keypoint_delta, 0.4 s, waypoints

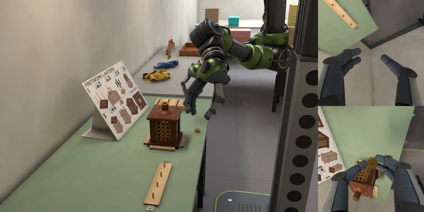R 132 508 1378, -33 94 -9, 93 31 -19, 16, tips 0 -16 144, 12 17 146, -12 17 146. L 104 336 774, -34 87 -37, 62 -9 -78, 46, tips 0 32 146, 12 -31 146, -12 -31 147. Base. Camera 1441, -1 38 93, 100 3 0

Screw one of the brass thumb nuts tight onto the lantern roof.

R429423355537511476510499495t500511496i500491497m500491497 L500500500502500496497501503t500500500i500501500m500500500 B500500500
